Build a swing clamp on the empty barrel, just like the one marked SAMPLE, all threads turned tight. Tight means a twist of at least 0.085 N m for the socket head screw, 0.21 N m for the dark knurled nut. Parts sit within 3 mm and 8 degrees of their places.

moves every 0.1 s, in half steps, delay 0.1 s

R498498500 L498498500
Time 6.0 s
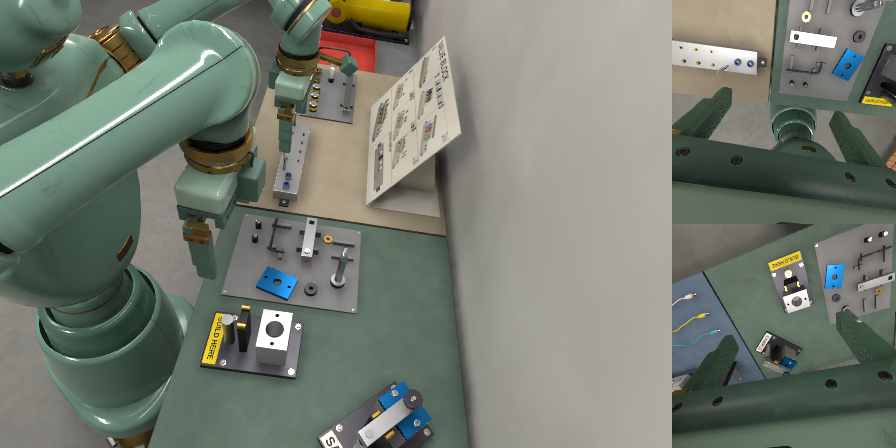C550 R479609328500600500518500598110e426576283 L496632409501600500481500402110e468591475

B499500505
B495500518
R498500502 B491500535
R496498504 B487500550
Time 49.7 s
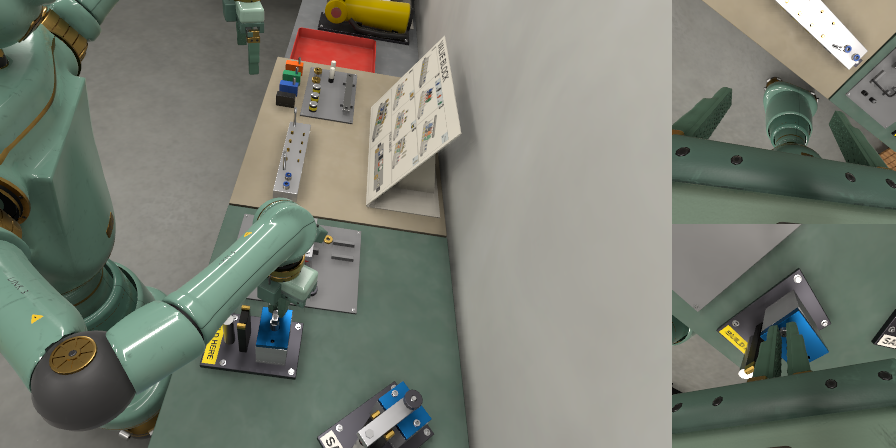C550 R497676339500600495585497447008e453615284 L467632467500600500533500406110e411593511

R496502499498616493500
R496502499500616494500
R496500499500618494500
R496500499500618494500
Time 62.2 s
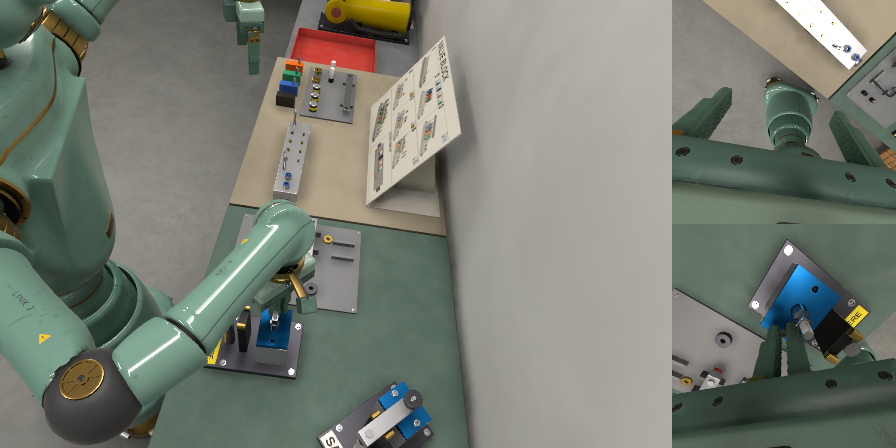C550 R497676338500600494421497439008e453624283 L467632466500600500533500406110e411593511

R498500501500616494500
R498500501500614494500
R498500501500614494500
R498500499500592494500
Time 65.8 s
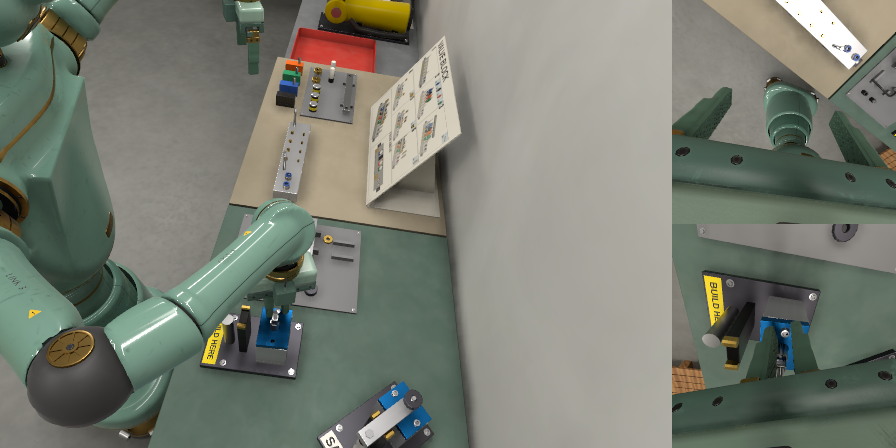C550 R496676339500600494593502537013e452613285 L467632466501600500533500406110e411593511

R498500499500500500500
R498500499499522498500
R498500499499566496500e500498500
R498500499500600494500
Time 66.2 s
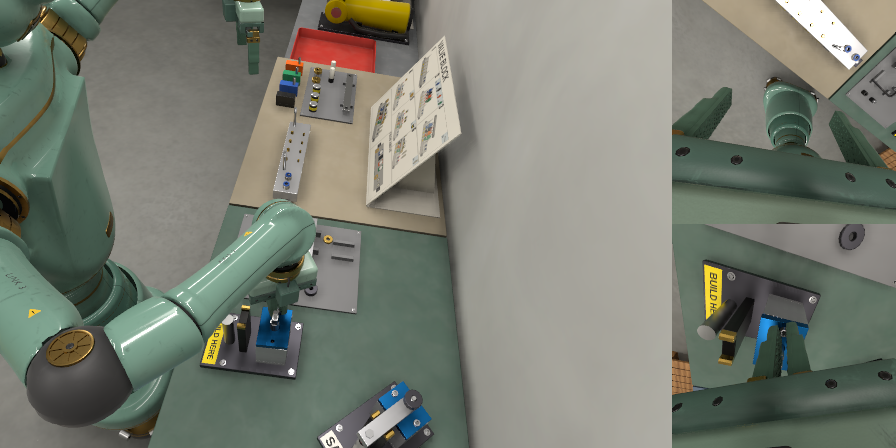C550 R496676339500600494592502538008e452613285 L467632467501600500533500406110e411593511

R498500499500614494500
R498500499500614494500
R498500499500614494500
R498500499498614493500
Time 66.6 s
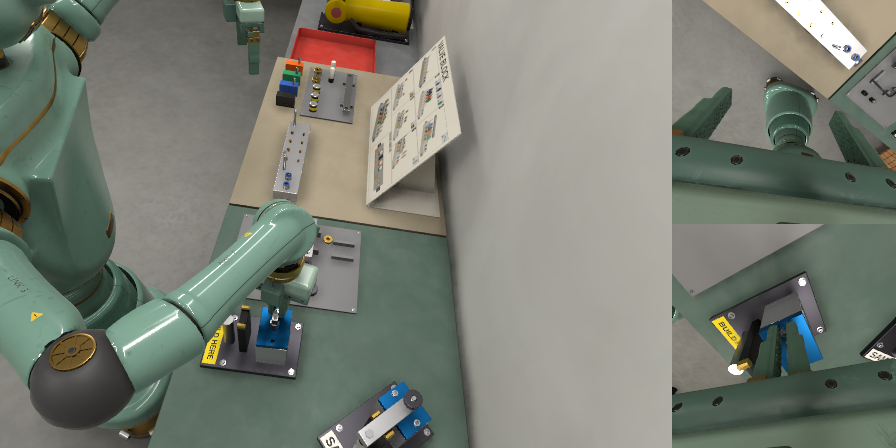C550 R496676339500600494593498462008e453614284 L467632466500600500533500406110e411593511

R496500499498614493500
R496500499500614492500
R496500499500614492500
R496500499500614494500
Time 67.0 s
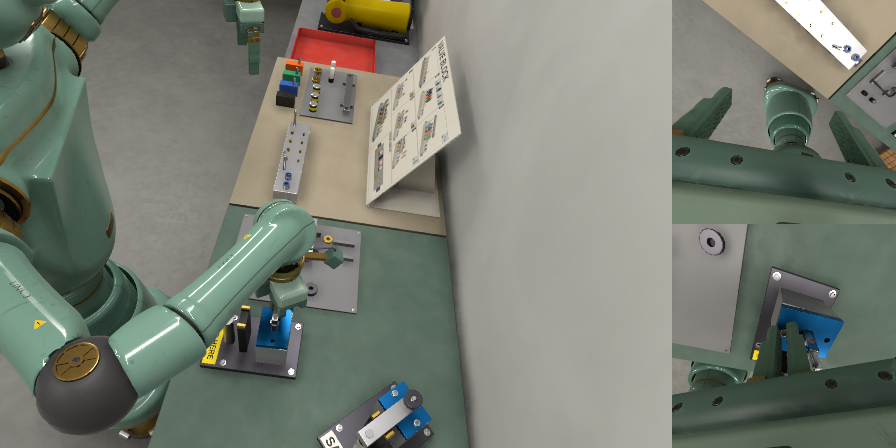C550 R496676338500600494534495406008e453618284 L467632467500600500533500406110e411593511

R496500499499614496500
R496500499500616494500
R496500499498614493500
R498500499498614493500
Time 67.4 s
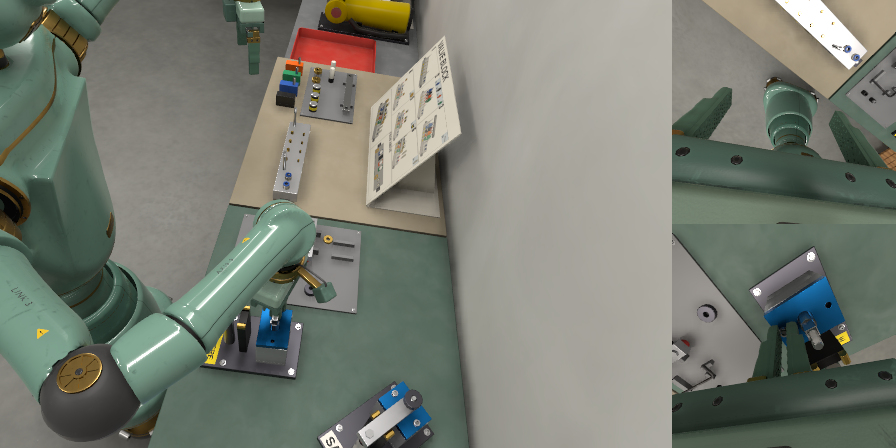C550 R496676338500600495453495412008e453621283 L467632467500600500533500406110e411593511

R498500499500614494500
R498500499500614494500
R498500499500614494500
R498500499500614494500
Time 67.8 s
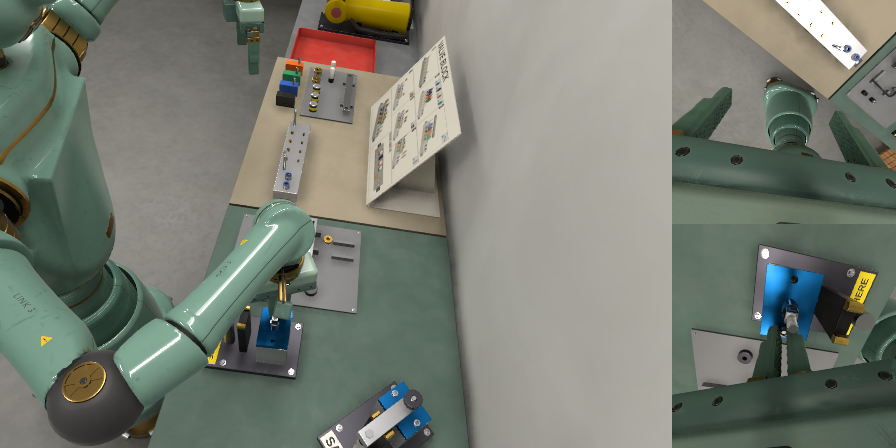C550 R496676338500600494403499476008e453625283 L467632467501600500533500406110e411593511

R498500499500614494500
R498500499500594494500e500508500
R498500499499550496500
hold
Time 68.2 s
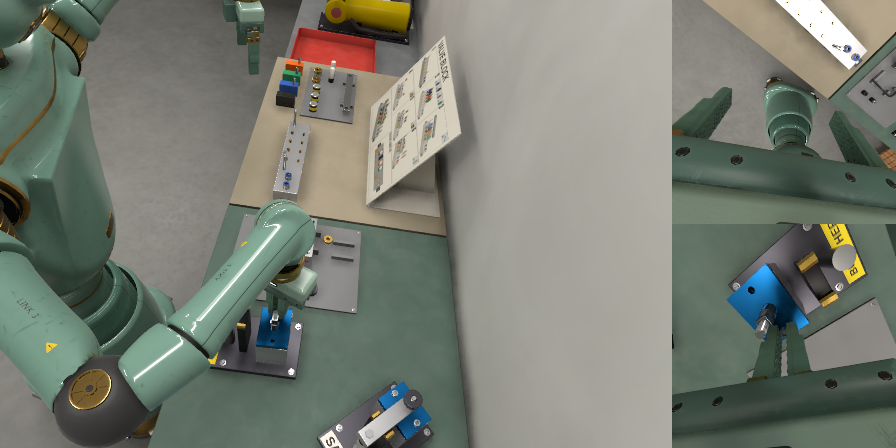C550 R496676338500600494415503552008e453628283 L467632467501600500533500406110e411593511

hold
R498500499500500500510
R498500499500500500509
hold
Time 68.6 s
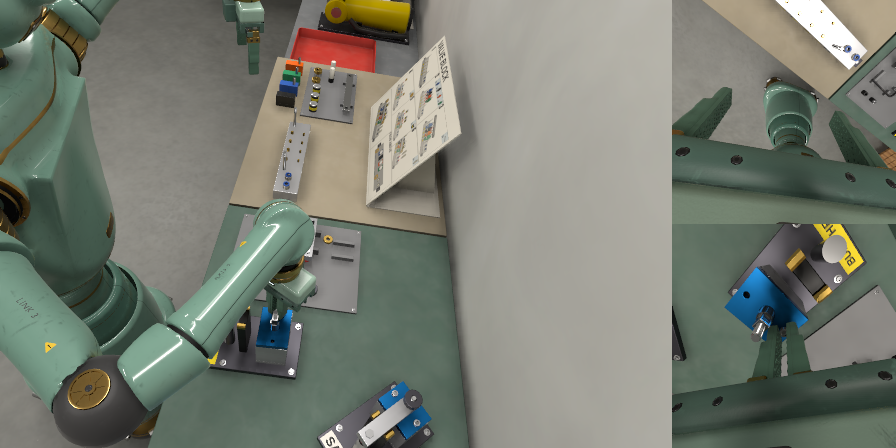C550 R496676338500600494418504557009e453628283 L467632467500600500533500406110e411593511

hold
R500498500500494500500
R499494504501458502500
R500488508500414506500
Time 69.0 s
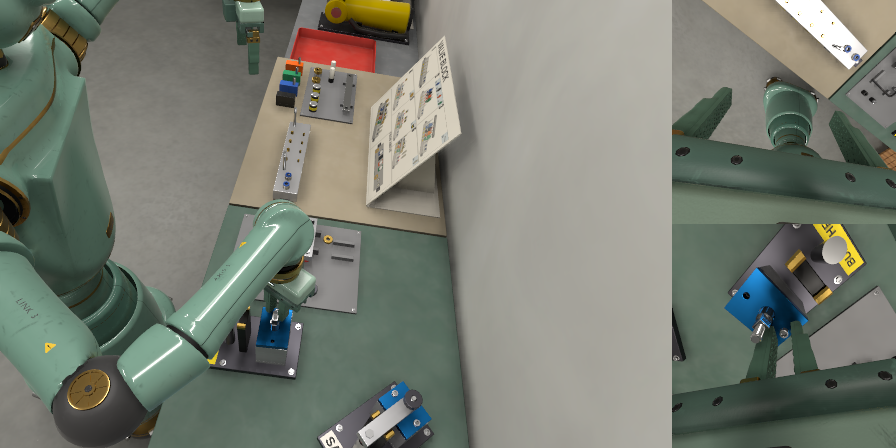C550 R496677338500600494417504556017e453628283 L467632466501600500533500406110e411593511

R500490508500390506500
R500492506500386506500
R499496502500386506500
R498498499500386506500
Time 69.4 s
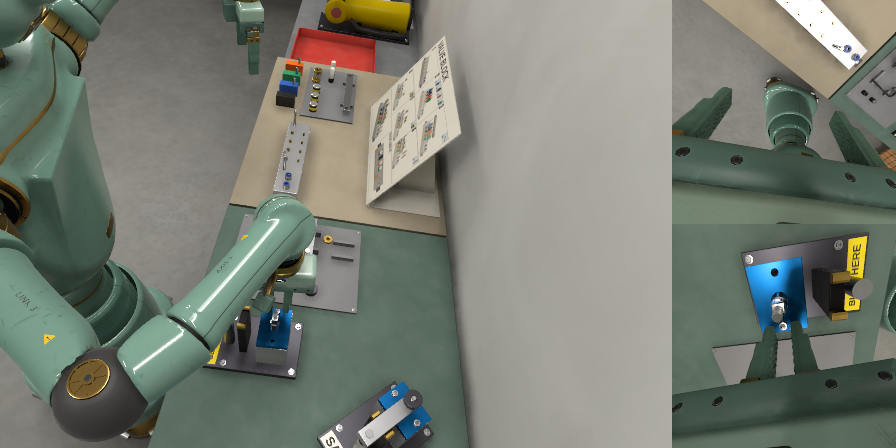C550 R496675340500600494401499488017e454624284 L467632467501600500533500406110e411593511

R498500499500386508500
R500498500500386508500
R500498500500386506500
R498498499502386507500
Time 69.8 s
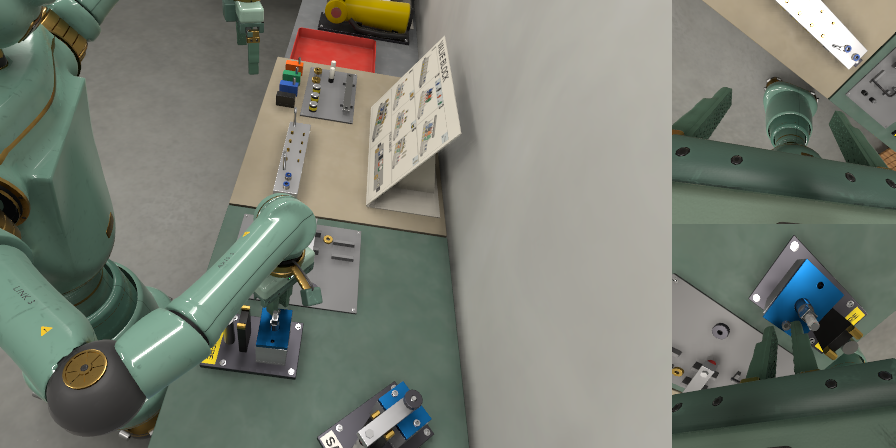C550 R496675340500600494442495418017e454620285 L467632466501600500533500406110e411593511

R498498499502386507500
R500500500500386506500
R500500500500386506500
R498498499500388508500
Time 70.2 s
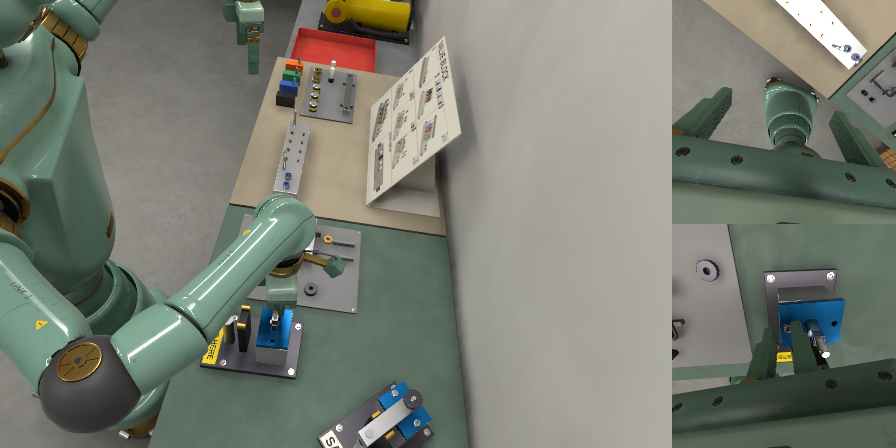C550 R496675340500600494522494403017e453617285 L467632466501600500533500406110e411593511

R498498499500386508500
R498500499502386507500
R498500499502386507500
R499500498500386506500
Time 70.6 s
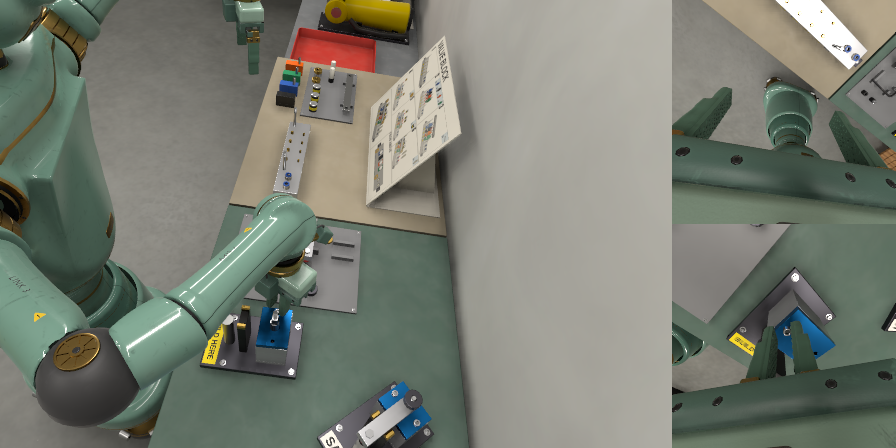C550 R496675340500600494587497451017e453615285 L467632467501600500533500406110e411593511

R500504494500386506500
R498510491500392508500
R500508494501428504500
hold
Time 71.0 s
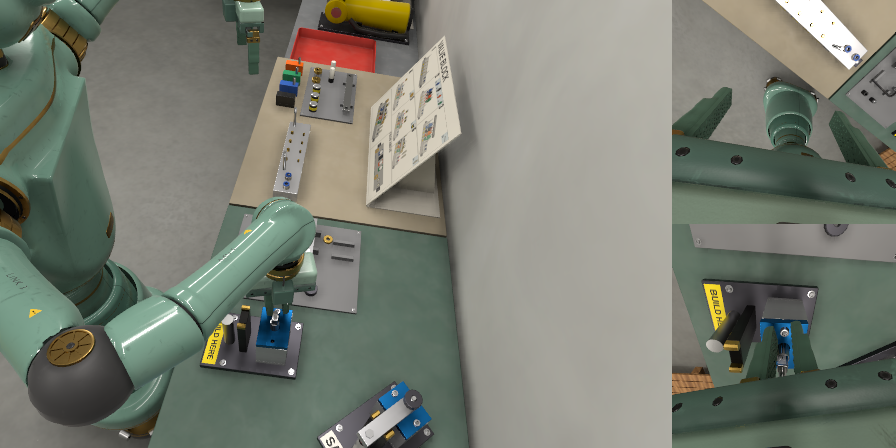C550 R496676339500600494595502531017e453613285 L467632467501600500533500406110e411593511

R498498499500494500500
hold
hold
hold
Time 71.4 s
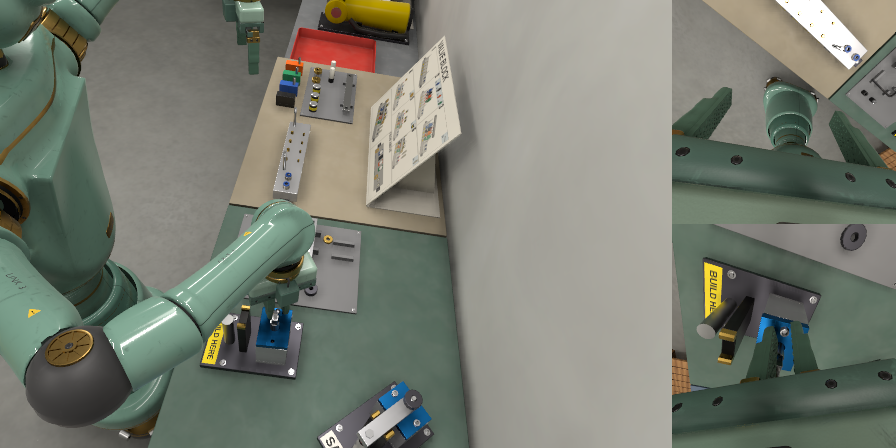C550 R496676338500600494590502543017e452613284 L467632466501600500533500406110e411593511

hold
R500500500500502500483
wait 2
R498500499
R498500499500518500500
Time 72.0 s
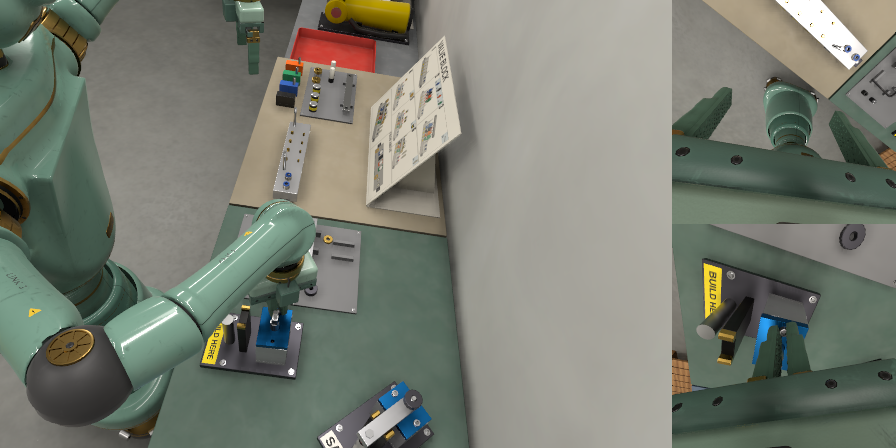C550 R496676338500600494591502542008e452613285 L467632467501600500533500406110e411593511

R498500499501556498500e500500500
R498500499499586496500
R498500499500598494500
R498500499498598493500
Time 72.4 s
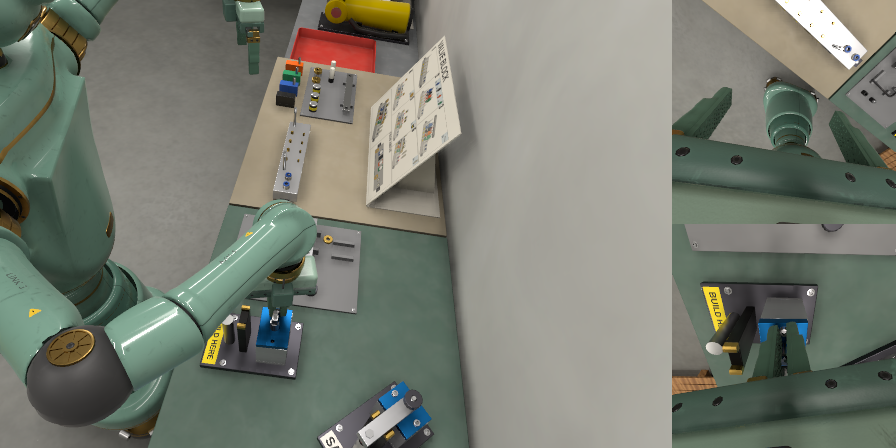C550 R496676338500600494600501508008e453613285 L467632467501600500533500406110e411593511

R498500499500598494500
R498500499500600494500
R498500499500600494500
R498500499500594494500
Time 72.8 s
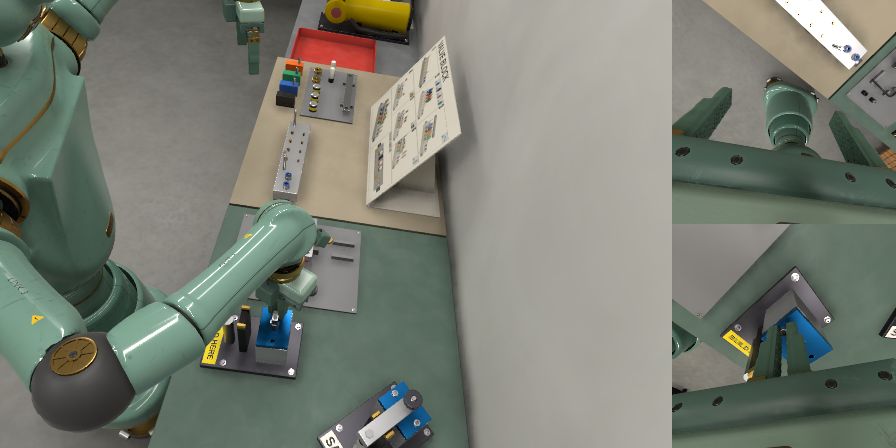C550 R496676338500600494580497440008e453616284 L467632467500600500533500406110e411593511

R498500499500582494500
R498500499499574496500
R498500499499570496500
R498500499499568496500
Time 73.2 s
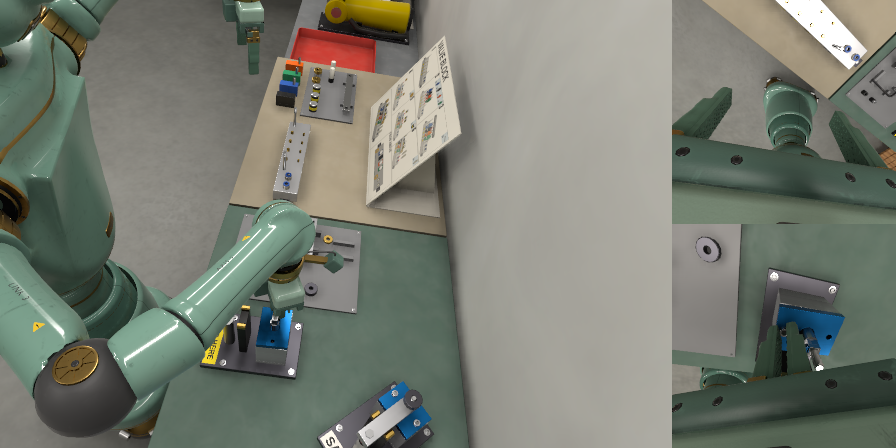C550 R496676338500600495529495405008e453618284 L467632467501600500533500406110e411593511

R498500499499568496500
R498500499499570496500
R498500499499570496500
R498498499499570496500
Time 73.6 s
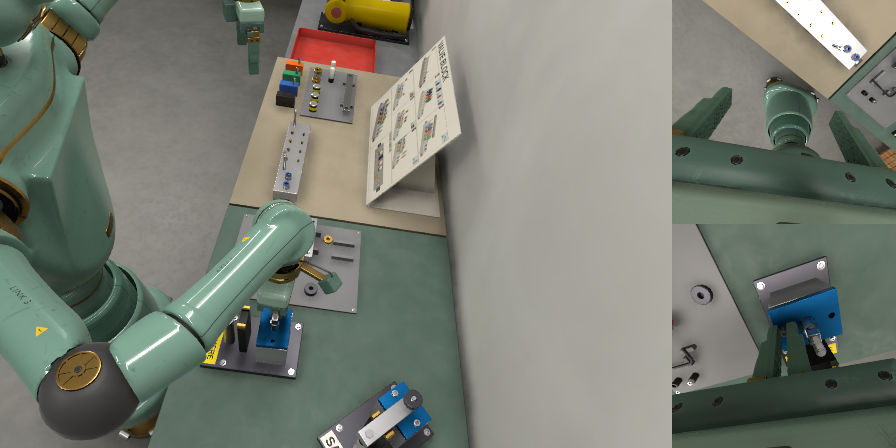C550 R496676338500600494479495402008e453620283 L467632467501600500533500406110e411593511

R498498499499570498500
R498498499499570496500
R498498499499570496500e500502500
R498498499499560496500
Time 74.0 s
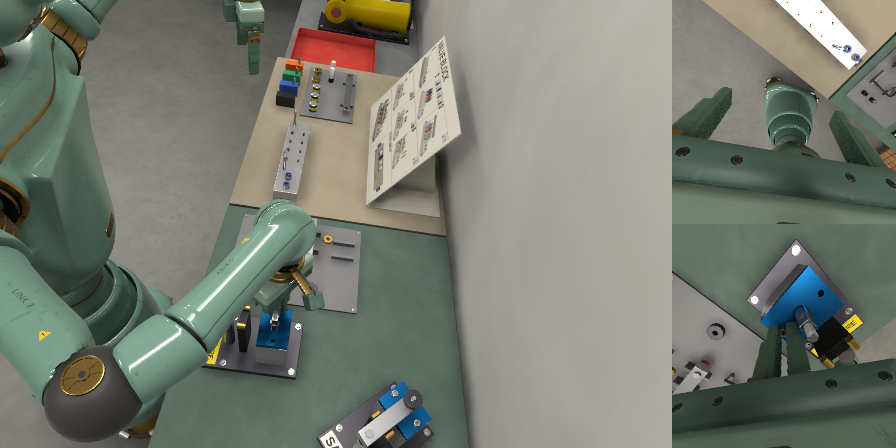C550 R496676338500600494434496425008e453622283 L467632467500600500533500406110e411593511

R498498499501542498500
R498498499500488500500
hold
hold
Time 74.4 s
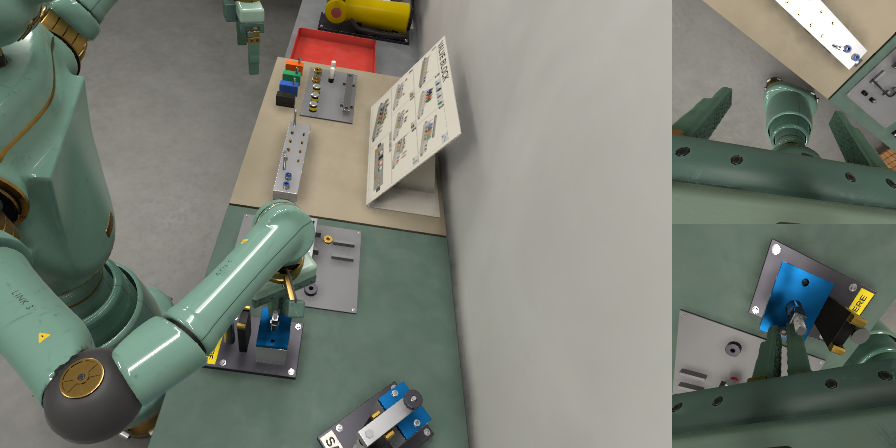C550 R496676338500600494418497443008e453623283 L467632466500600500533500406110e411593511

hold
hold
R498498499500538500500
R498498499501576498500
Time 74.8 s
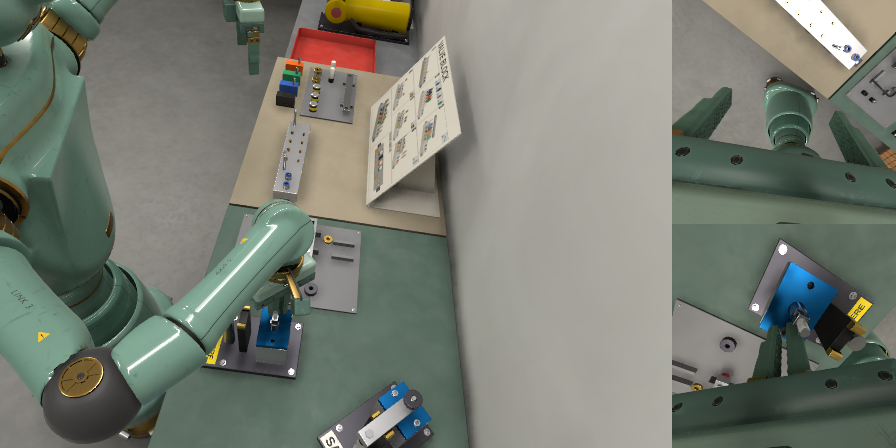C550 R496676338501600494420497440008e453622283 L467632466500600500533500406110e411593511

R498498499499594496500
R499498498499596496500
R498498499499596496500
R498500499499590496500
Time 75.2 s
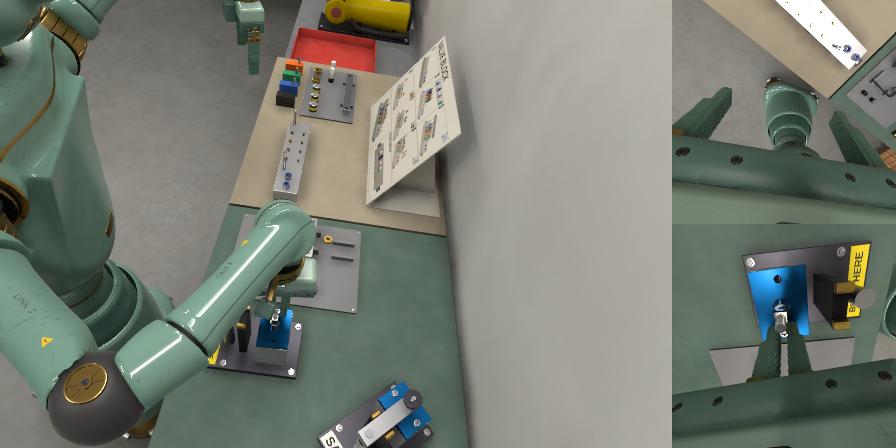C550 R496676338499600495400500504009e453625283 L467632467501600500533500406110e411593511

R498500499499556496500
hold
hold
R498500499499500502500
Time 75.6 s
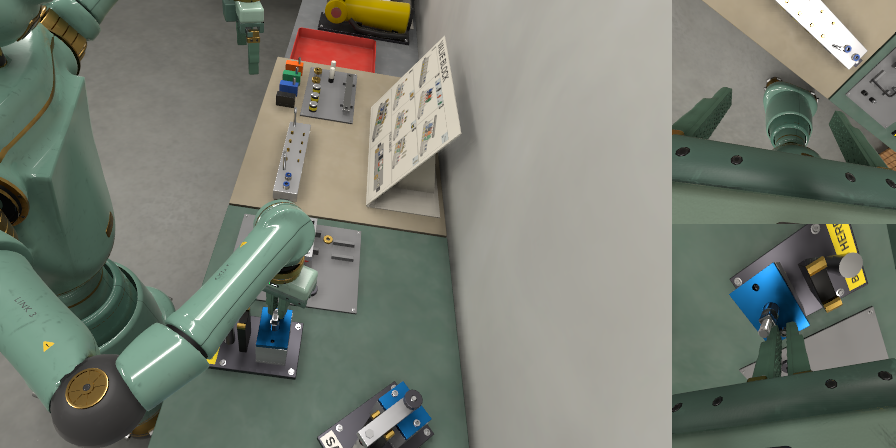C550 R496676338500600495407502537008e453627283 L467632467501600500533500406110e411593511

hold
R498500499500500500500
hold
R498500499500500500510
R498500499500500500509
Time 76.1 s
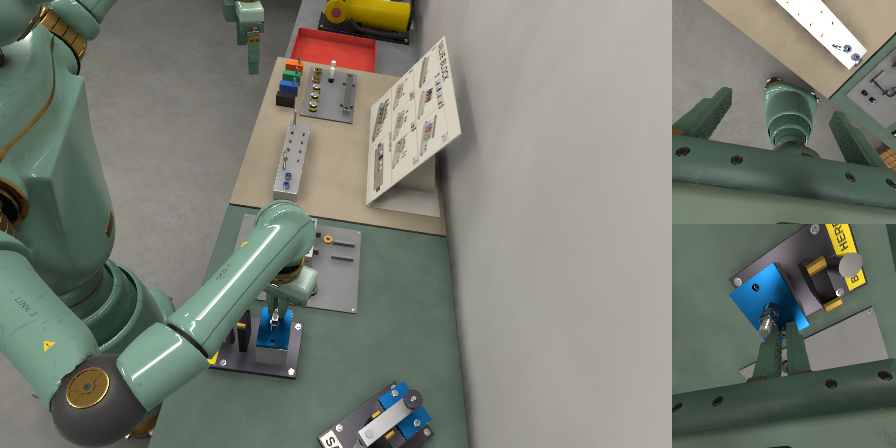C550 R496676338499600494407502537008e453627283 L467632467500600500533500406110e411593511

hold
hold
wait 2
R500480500
R500458500
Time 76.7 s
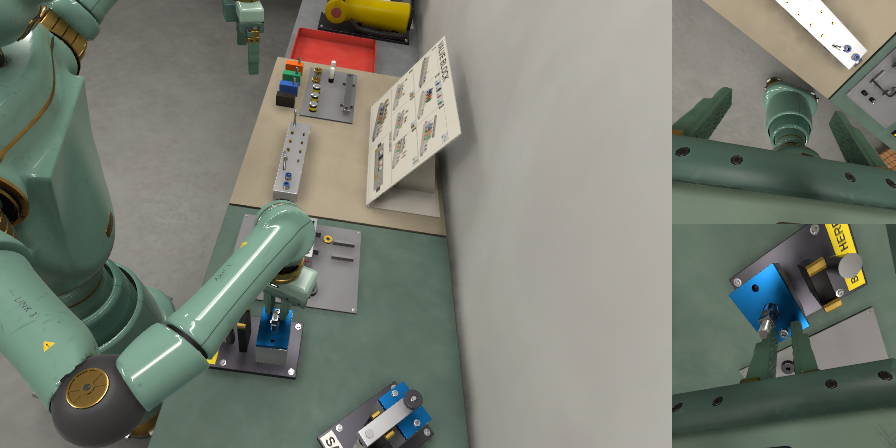C550 R496676338499600494407501537017e453627283 L467632467501600500533500406110e411593511

R499432502
R497418503500496500500
R492436521500480500500
R487470538499460502503
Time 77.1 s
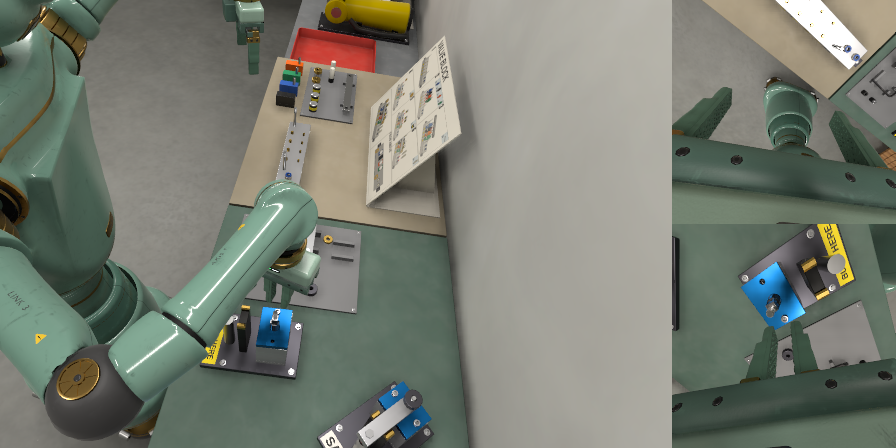C550 R496664338500600495407502536017e453621284 L467632466501600500533500406110e411593511

R483502555501440502500
R480522565501430502500
R477532568501426502500
R477534568501424502500
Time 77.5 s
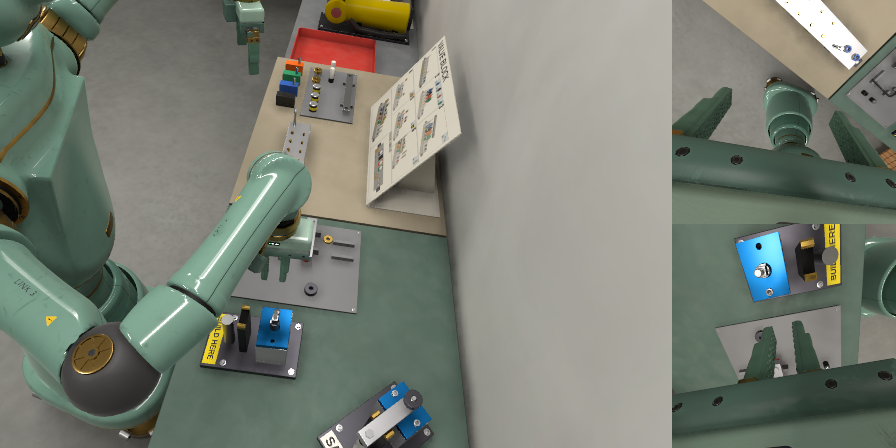C550 R493662349501600495400500498020e457619290 L467632467500600500533500406110e411593511

R477534568503424503500
R477534568504426501500
R477534568504426501500
R477534568503426503503
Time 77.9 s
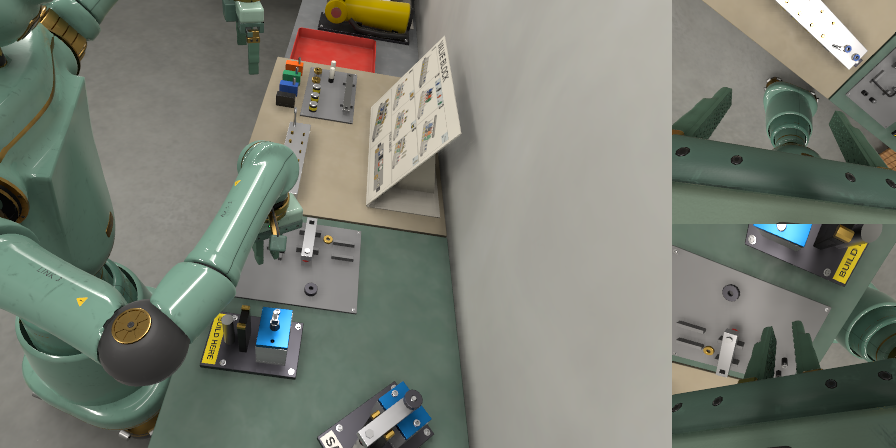C550 R488670364501600496416499445020e462621298 L467632467501600500533500406110e411593511

R477534568501426502500
R477534568503426503500
R475532568503426503500
R476532566504426501500
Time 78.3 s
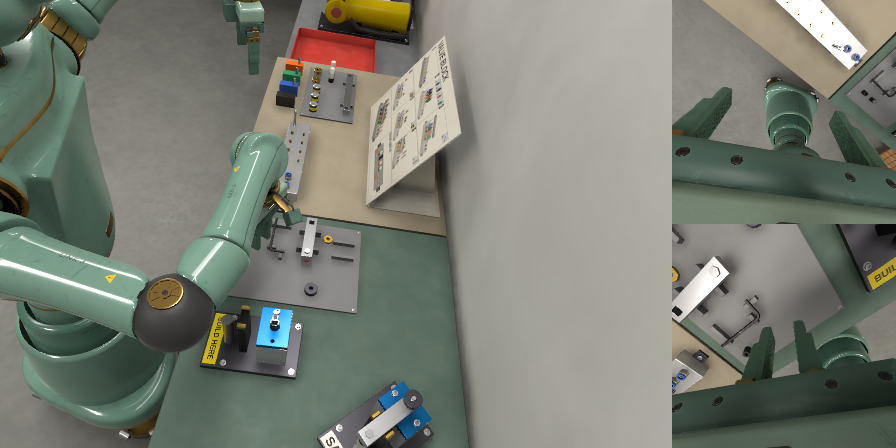C550 R484677378501600498458499409023e467623309 L467632467501600500533500406110e411593511

R479534561504430501500
R481536553502438501500
R488534534502462501500
R494532515
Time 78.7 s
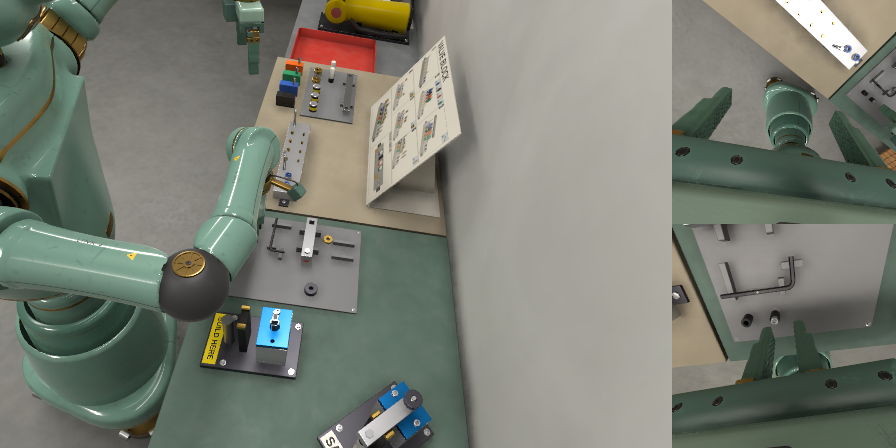C550 R479685391500600500507500400023e470625320 L467632467501600500533500406110e411593511

R498520501
hold
hold
hold
